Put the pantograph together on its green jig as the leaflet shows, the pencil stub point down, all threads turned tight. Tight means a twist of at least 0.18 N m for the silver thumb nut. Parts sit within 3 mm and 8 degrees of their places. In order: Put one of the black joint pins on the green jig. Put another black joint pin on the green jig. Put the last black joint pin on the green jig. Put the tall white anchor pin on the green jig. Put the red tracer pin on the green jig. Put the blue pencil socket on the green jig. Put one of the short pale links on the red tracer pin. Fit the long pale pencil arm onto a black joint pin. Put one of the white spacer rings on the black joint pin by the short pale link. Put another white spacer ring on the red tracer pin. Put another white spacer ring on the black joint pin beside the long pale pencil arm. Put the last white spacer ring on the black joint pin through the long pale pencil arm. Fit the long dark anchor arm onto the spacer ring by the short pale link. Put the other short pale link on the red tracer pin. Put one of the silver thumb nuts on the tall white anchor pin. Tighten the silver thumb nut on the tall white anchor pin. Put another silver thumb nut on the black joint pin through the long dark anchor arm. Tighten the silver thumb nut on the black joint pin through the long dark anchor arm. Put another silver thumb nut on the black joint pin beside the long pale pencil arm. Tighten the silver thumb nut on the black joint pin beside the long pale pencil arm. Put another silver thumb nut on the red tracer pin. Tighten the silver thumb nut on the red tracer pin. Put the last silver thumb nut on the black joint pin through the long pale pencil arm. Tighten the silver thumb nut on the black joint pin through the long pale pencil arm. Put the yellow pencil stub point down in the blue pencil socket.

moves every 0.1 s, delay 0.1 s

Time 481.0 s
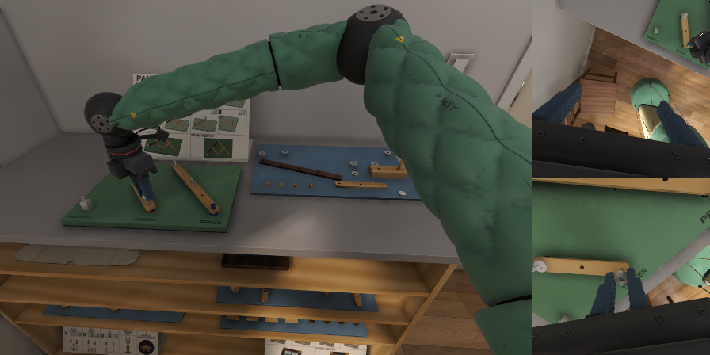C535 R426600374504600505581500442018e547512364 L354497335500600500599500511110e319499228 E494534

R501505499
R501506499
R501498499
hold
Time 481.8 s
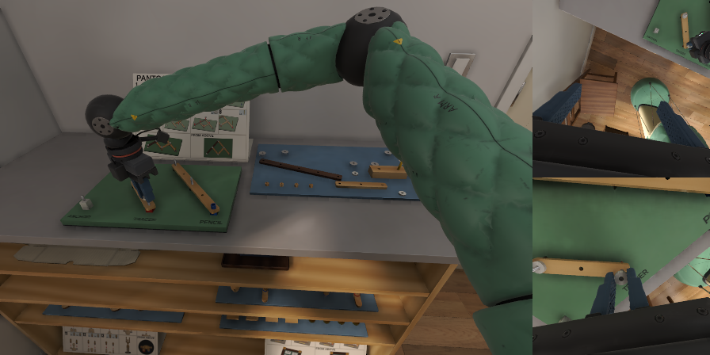C535 R426601374504600505581500442018e547513364 L354497335500600500599500511110e319499228 E494534

hold
hold
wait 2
R501500500
R501502500
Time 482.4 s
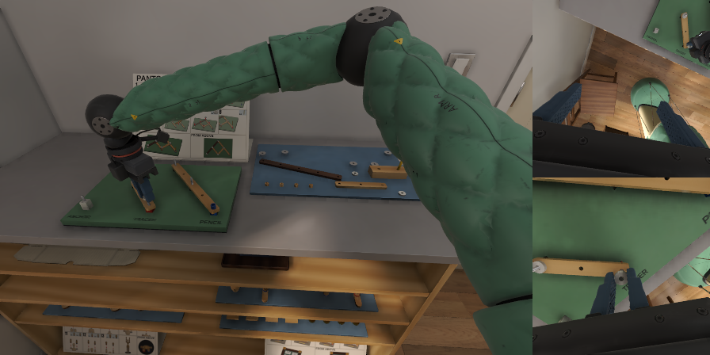C535 R426601374504600505581500442018e547513364 L354497335500600500599500511110e319499228 E494534

R502504499
R502505499
R501504500
R501504499
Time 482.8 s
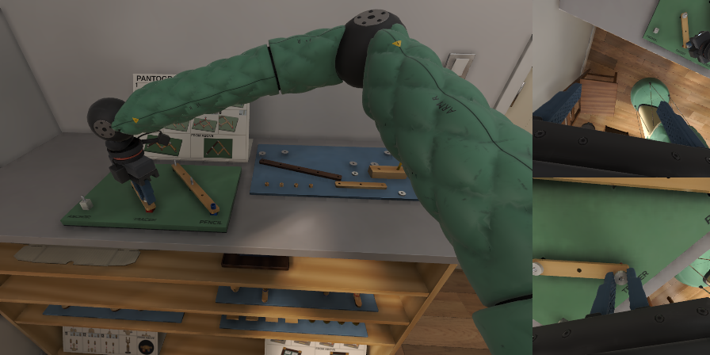C535 R426602374504600505581500442018e547514364 L354497335500600500599500511110e319499228 E494534

R501505499
R501504499
R501503499
R501502499
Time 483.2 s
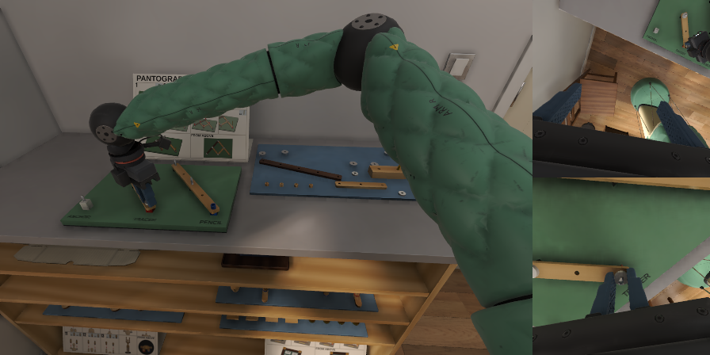C535 R426605374504600505581500442018e546515365 L354497335500600500599500511110e319499228 E494534

hold
hold
hold
hold
R502499499500500500515
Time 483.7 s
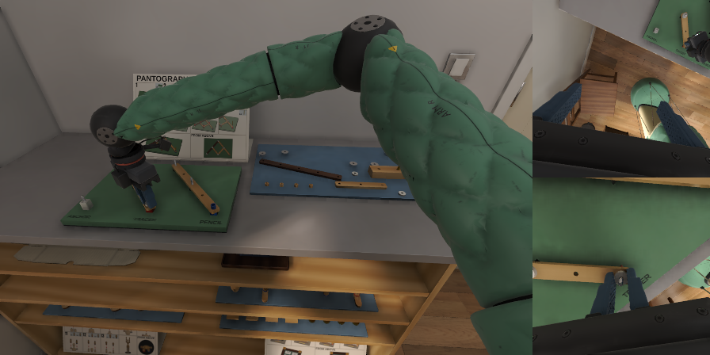C535 R426606374504600505581500442018e546516365 L354497335500600500599500511110e319499228 E494534

hold
hold
hold
hold
hold
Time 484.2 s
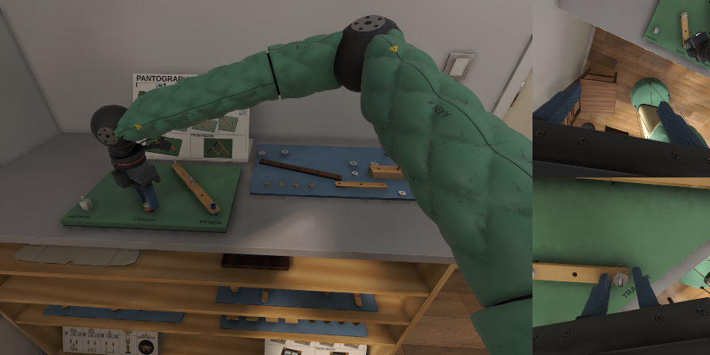C535 R427606374504600505581500442033e546516365 L354497335500600500599500511110e319499228 E494534

R501494499
R502487499
R503478500
R506472501
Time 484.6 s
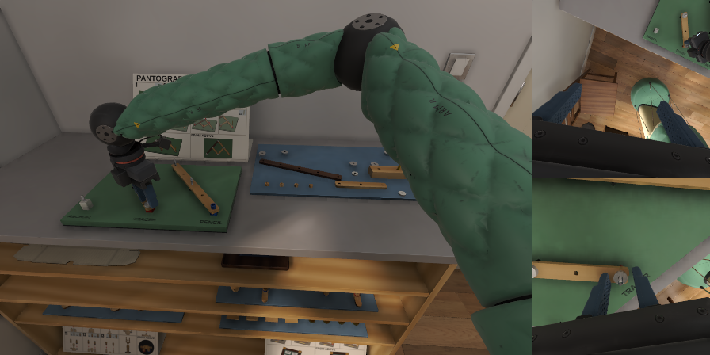C535 R427604374504600505581500442033e547515364 L354497335500600500599500511110e319499228 E494534

R515471504500499500500
R526474507500497500500
R539483512500496501500
R549491515499495501500
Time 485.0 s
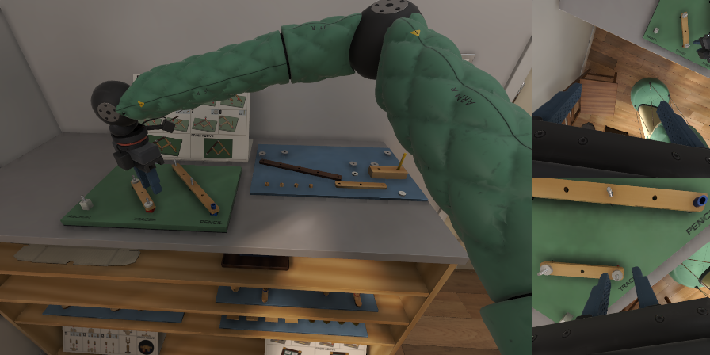C535 R432593376504600505582500443033e554509363 L355497335500600500599500511110e319499228 E494534

R556497517499495500500
R558498517499494500500
R556498516499494500500e547507498
R557499517499494500500e548506495
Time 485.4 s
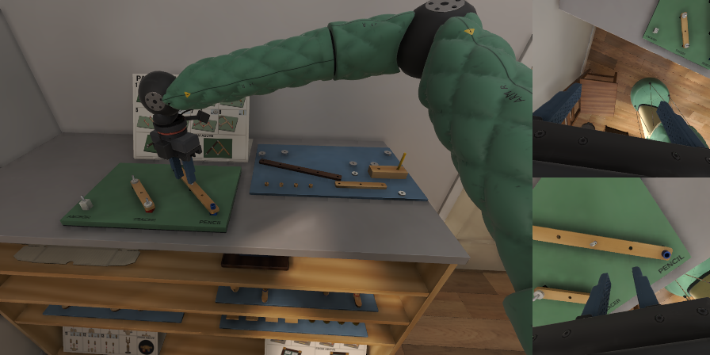C535 R453591382503600505586500450033e575510363 L354497335500600500599500511110e318499228 E494534

R557499517500495500500
R558499517500495500500
R557498517499494500500
R558499517499494500500
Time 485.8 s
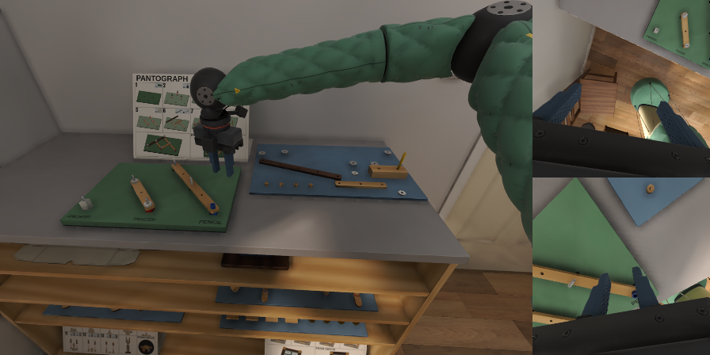C535 R476591390502600505590500457033e597511359 L354497335500600500599500511110e318500228 E494534

R558499517499494500500e543510488
R558499517499494500500e542509486
R557498517500495500500e540510485
R557499517500495500500e538512484
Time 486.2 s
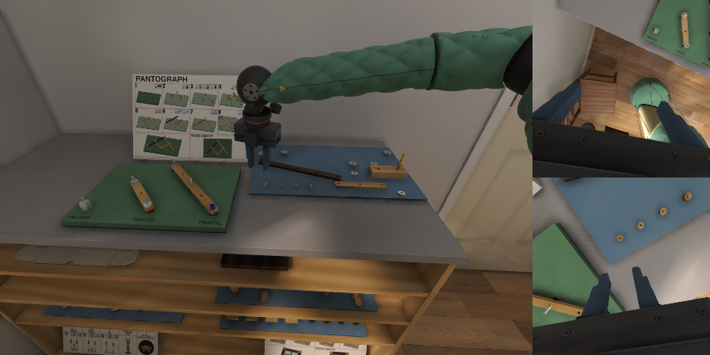C535 R500591397501600503594500465033e617515353 L354497335500600500599500511110e317500228 E494534

R558499517499494500500e536511483
R557499517499494500500
R556498517499495500500
R557498517500495500500
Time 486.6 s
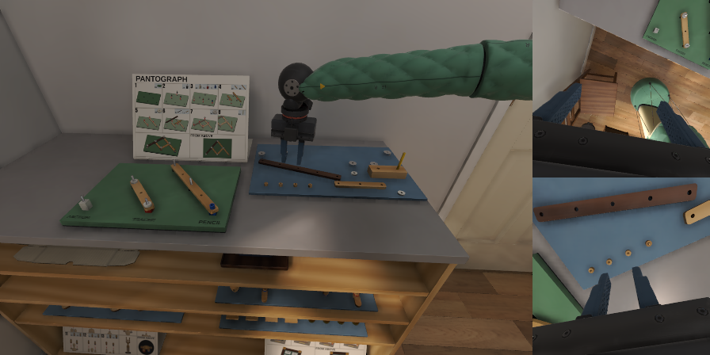C535 R523591404500600502596500473033e634519344 L354497335500600500599500511110e317500228 E494534

R557499517500494500500e528510482
R557499517499494500500
R557498517499495500500
R557500516499495500500
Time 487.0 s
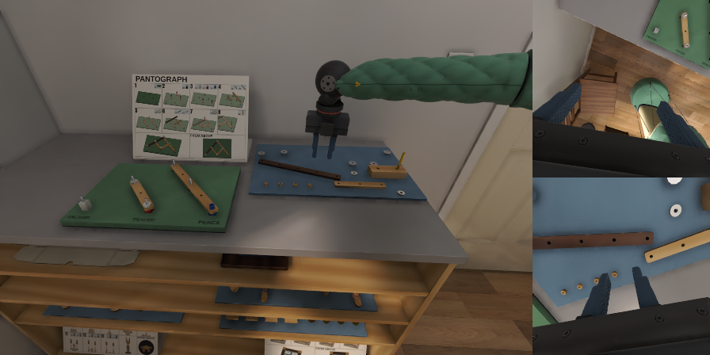C535 R546591412500600501598500481033e648523335 L353497335500600500599500511110e317500228 E494534

R553502515500495500500e517510487
R548506514500495500500e514509489
R536512511500496499500e508510495
R525520507500497499500e503511500
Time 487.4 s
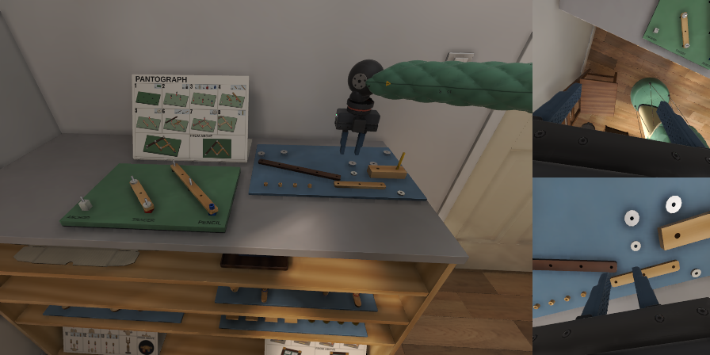C535 R568593418499600500599501488033e657528328 L353497335500600500599500511110e317500228 E494534

R513524503
R506525500
R501520499
R500512499
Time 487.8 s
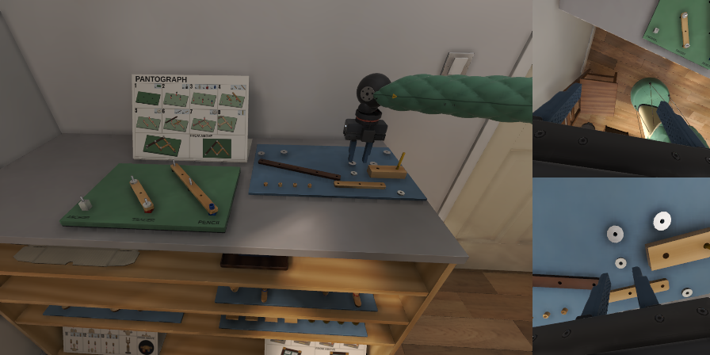C535 R574602420500600500600500490033e659532327 L353497335500600500599500511110e317500228 E494534

R500504499
hold
hold
R501503499
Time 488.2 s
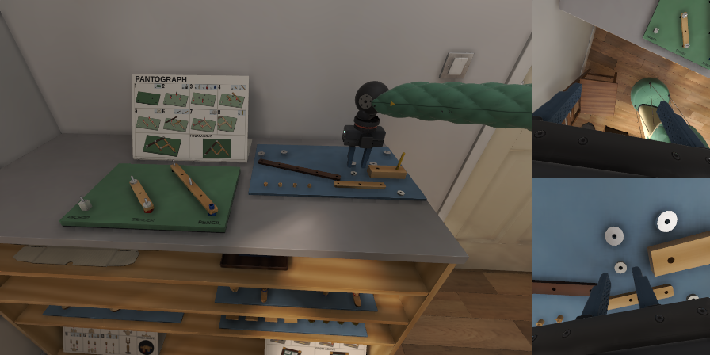C535 R574606420500600500600500490033e659533327 L353497335500600500599500511110e317500228 E494534

R501507500
R501512500
R500514500
R500513499
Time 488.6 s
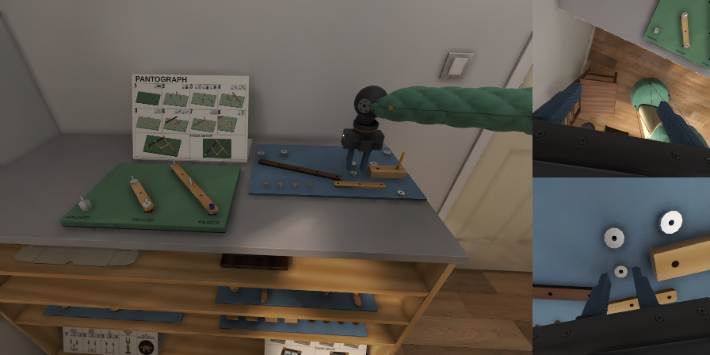C535 R574610420500600500600500490033e659535328 L353497335500600500599500511110e317500228 E494534

R500509499
hold
hold
R501499499
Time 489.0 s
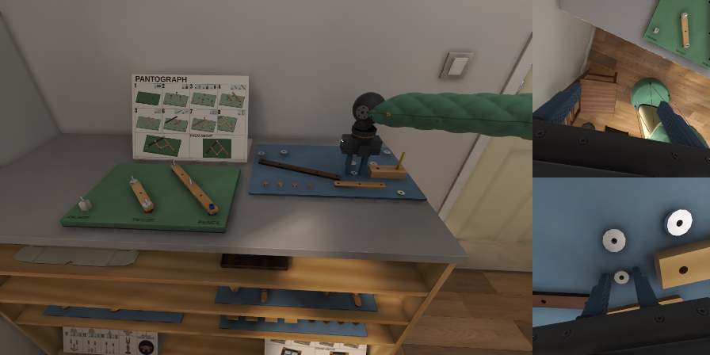C535 R574613420500600500600500490033e659536328 L353497335500600500599500511110e317500228 E494534

hold
hold
hold
R501499499500500500467
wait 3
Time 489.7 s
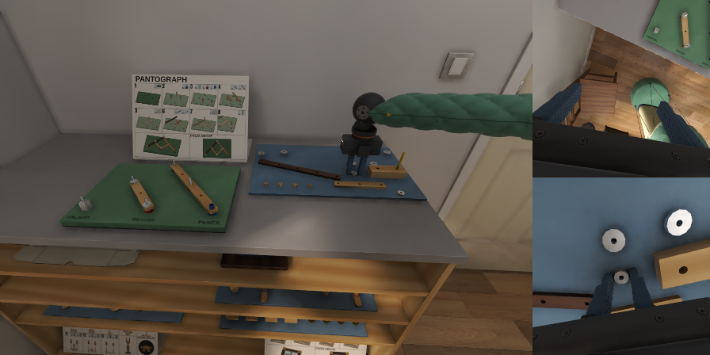C535 R574613420500600500600500490018e659536328 L353497335500600500599500511110e317500228 E494534

hold
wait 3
R501494499
R501487499
R501477499e496491502
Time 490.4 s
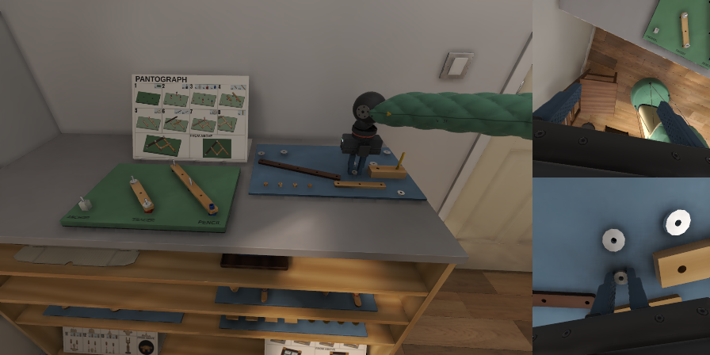C535 R574612420500600500600500490018e659536328 L353497335500600500599500511110e317500228 E494534

R499469499e495487502
R492465499e492487505
R483467499e487487510
R470475499
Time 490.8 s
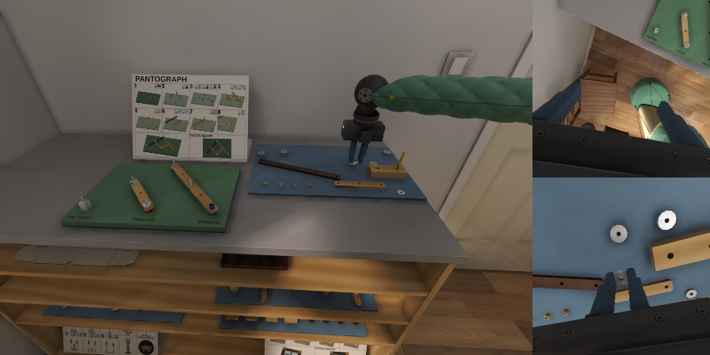C535 R572600420500600500600500490018e658531327 L353497335500600500599500511110e317500228 E494534

R459485499
R449493499
R444496499e463493530
R442499499e460492530
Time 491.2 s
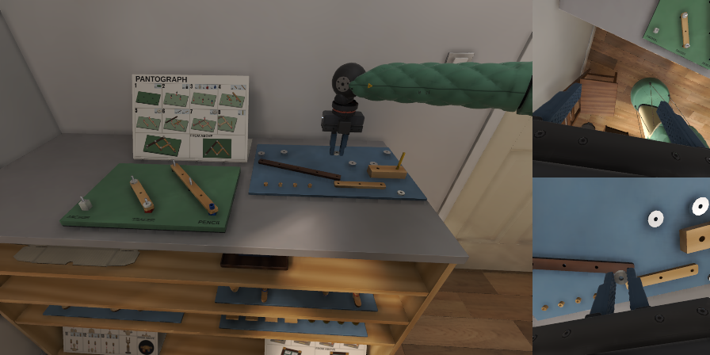C535 R551595420501600500600499490018e646526338 L353497335500600500599500511110e317500228 E494534

R442499499
R442499498
R441499498
R442498499e453498527
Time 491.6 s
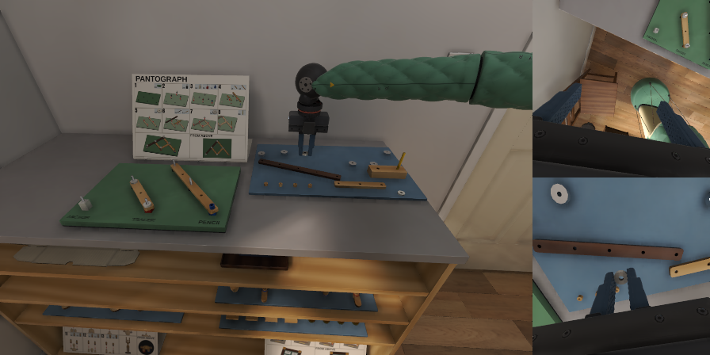C535 R530595420501600500600499490018e634524346 L353497335500600500599500511110e317500228 E494534

R441499499e450497526
R442498499e449498524
R443499498e449501522
R442498498e447502521
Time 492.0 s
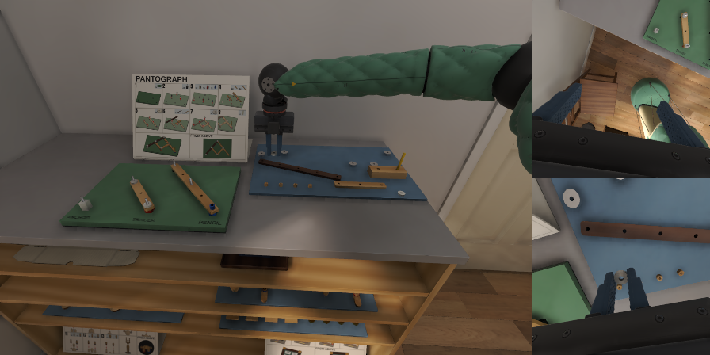C535 R505595420501600500600499490018e616522356 L354497334500600500599500511110e317500228 E494534

R443498498e446503519
R442498499e445504517
R441499499e442504515
R441498499
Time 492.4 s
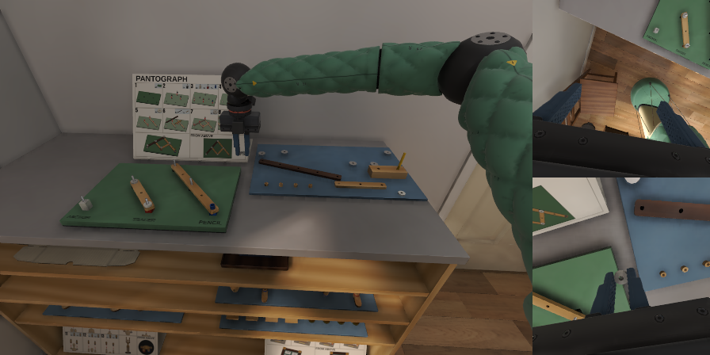C535 R480595420500600500600500490018e596521363 L354497334500600500599500511110e318500228 E494534

R442499498
R442499498
R443499499
R443498499
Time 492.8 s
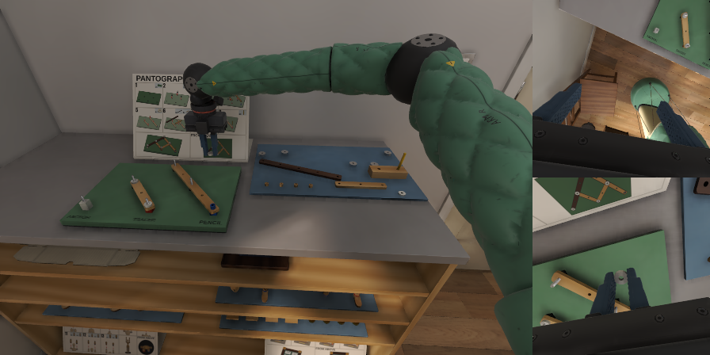C535 R456595420501600499600499490018e573522367 L354497334500600500599500511110e318500228 E494534

R444499499
R452500498
R461502498
R476502499
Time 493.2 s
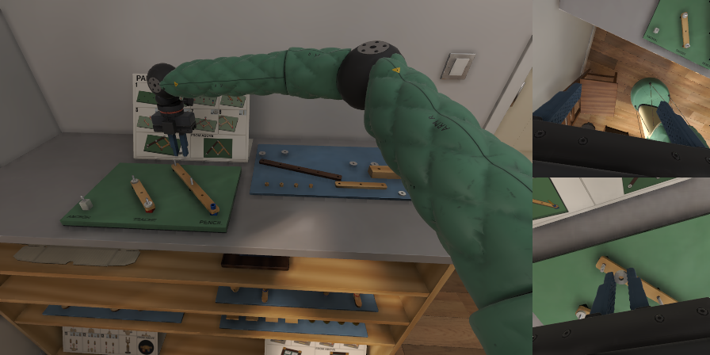C535 R434595420501600500600499490018e551525368 L354497334500600500599500511110e319500228 E494534

R488502499
R497500500
hold
hold
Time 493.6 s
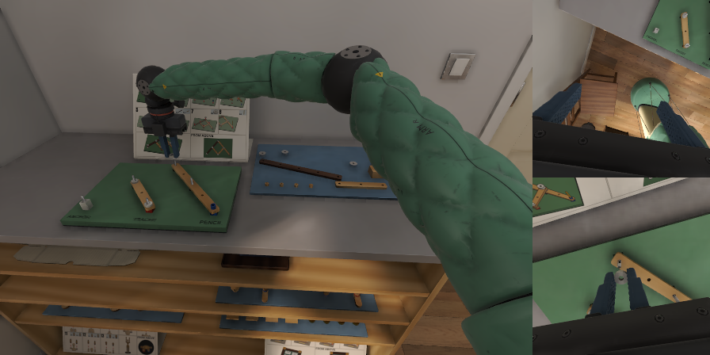C535 R429597420500600500600500490018e544527367 L355497334500600500599500511110e319499228 E494534

hold
R500499499
R501500500
R501501501
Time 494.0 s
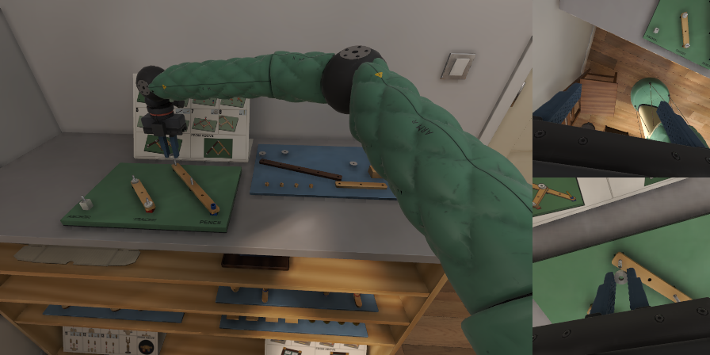C535 R429597420500600500600500490018e544527367 L354497334500600500599500511110e319500228 E494534

R502502503
R501502503
R501503503
R501503502
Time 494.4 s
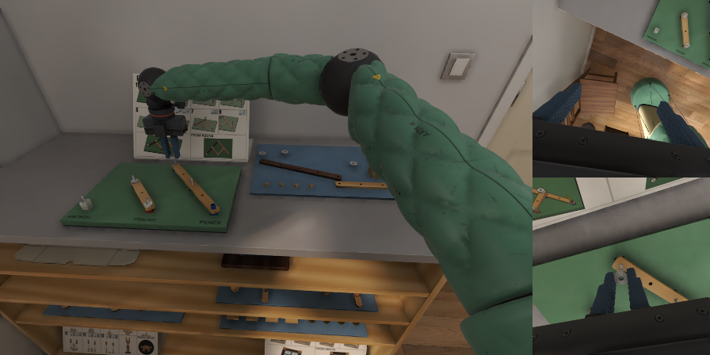C535 R429598422500600500600500490018e543528367 L354497334500600500599500511110e318500228 E494534

R502504500
R502504499
R501505499
R501505499
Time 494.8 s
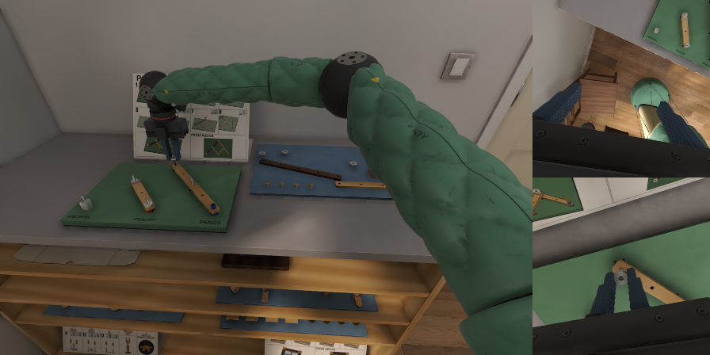C535 R429601422500600500600500490018e543529368 L354497334500600500599500511110e319500228 E494534

R501505499
R501504499
R501504499
R501504499
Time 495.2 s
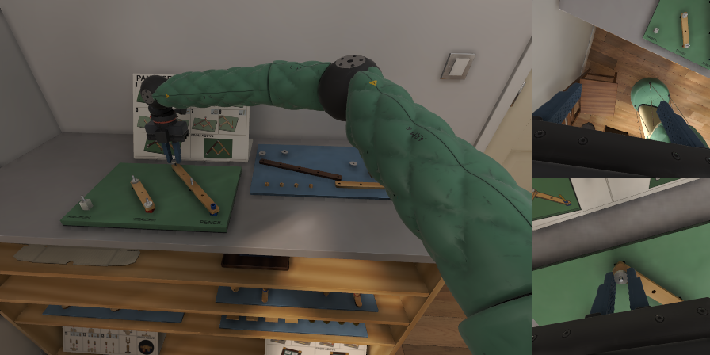C535 R429604422500600500600500490018e543531368 L354497334500600500599500511110e319500228 E494534

R501504499
R501504499
R502503499
R502501499
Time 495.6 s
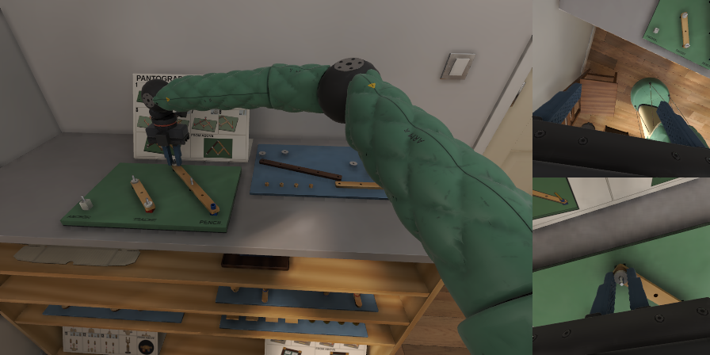C535 R429606422500600500600500490018e543532368 L354497334500600500599500511110e319500228 E494534

hold
R501499499
hold
hold
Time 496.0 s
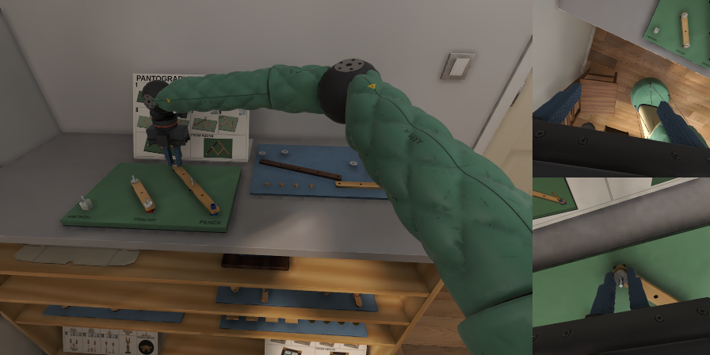C535 R429606422500600500600500490018e543532368 L354497334500600500599500511110e318500228 E494534

R501499499500500500515
hold
hold
hold
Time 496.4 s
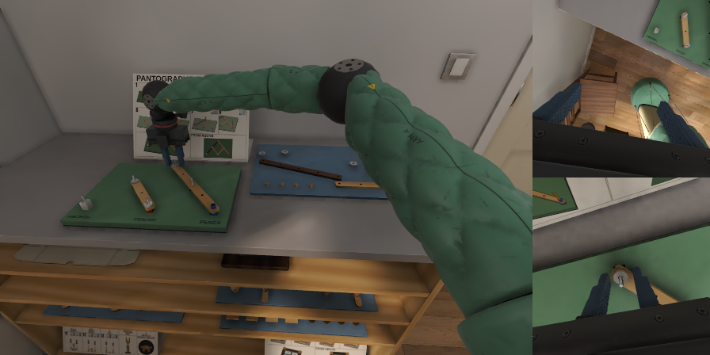C535 R429606422500600500600500490033e543532368 L354497334500600500599500511110e319500228 E494534

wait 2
R501494499
R501488499
R503479498
R507474498e499490497
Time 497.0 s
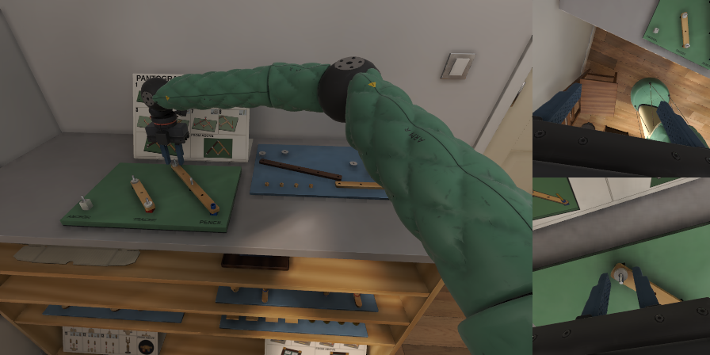C535 R429604422500600500600500490033e543531368 L354497334500600500599500511110e319500228 E494534

R517472497
R527476495500499501500
R540484493
R549492492500499500500
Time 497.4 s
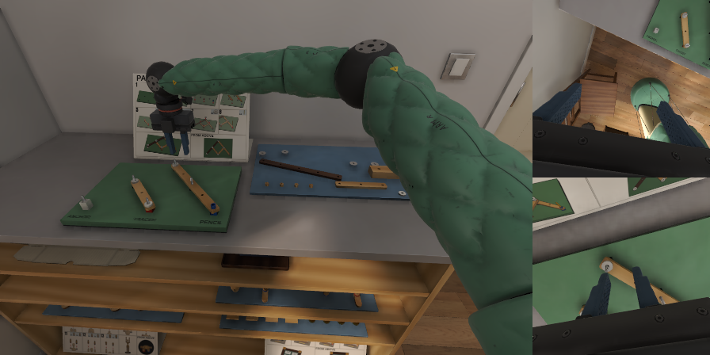C535 R437594421500600500600500491033e550524367 L355497334500600500599500511110e319500228 E494534

R556497491500498500500
R558498490
R557498490
R556498490499498499500
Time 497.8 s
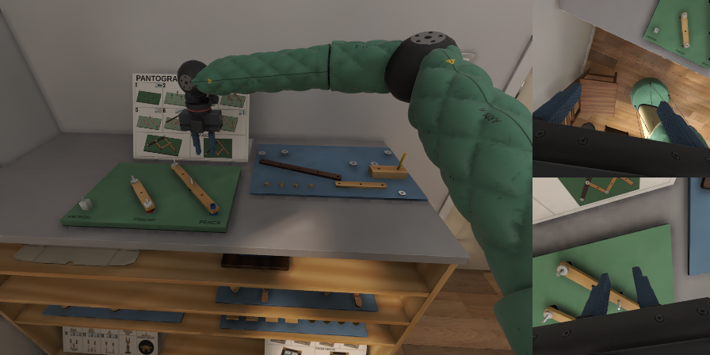C535 R461593417499600501600501493033e578521366 L354497334500600500599500511110e318500228 E494534

R558499490e546499492
R558499490499498500500
R557498491500498500500
R558498491
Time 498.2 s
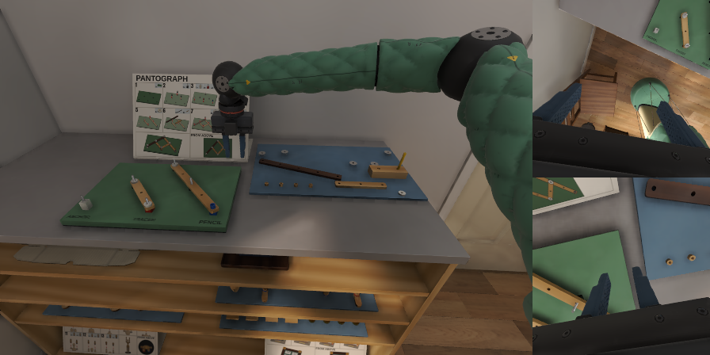C535 R482593413499600500600501496033e595519363 L354497334500600500599500511110e318500228 E494534

R557499490500499500500
R558499490499498500500e545503483
R557499490
R556498490
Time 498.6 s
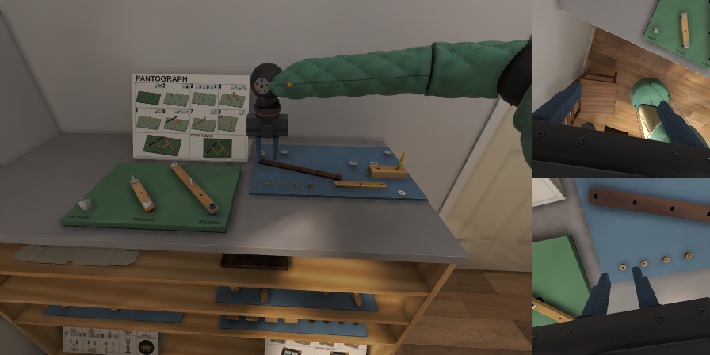C535 R505593410499600500600501498033e616520355 L354497334500600500599500511110e317500228 E494534

R557499490500499499500
R557499491500498499500
R558499490500498500500e541507474
R558499490500498500500e539507473
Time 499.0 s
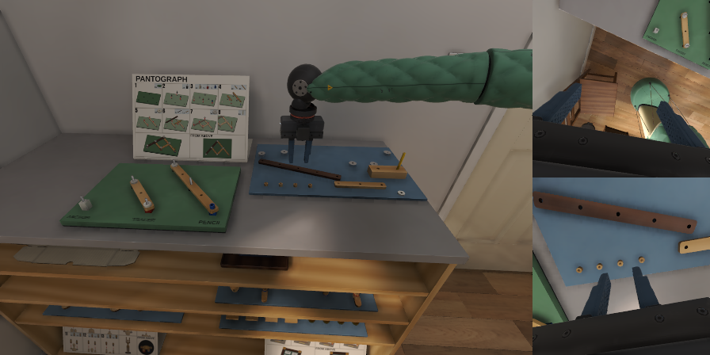C535 R528593406500600500600500500033e636522345 L354497335500600500599500511110e317500228 E494534

R559498490500498500500e539509471
R557498490e535510472
R557499490499499500500e535511470
R556499491499498500500e532512470
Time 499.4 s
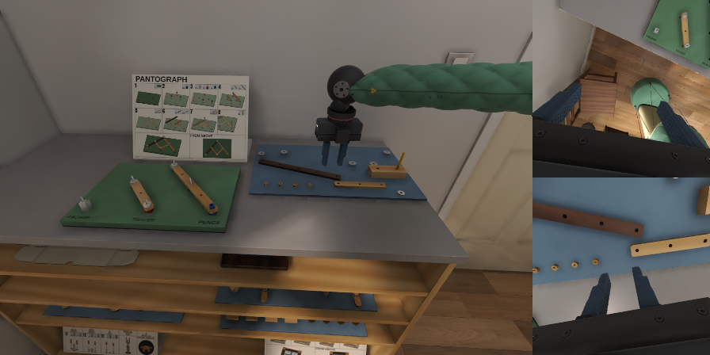C535 R552593402500600501600500502033e653525331 L353497335500600500599500511110e317500228 E494534

R557499491e530511469
R557499490500498499500
R556499490
R556500490500499500500
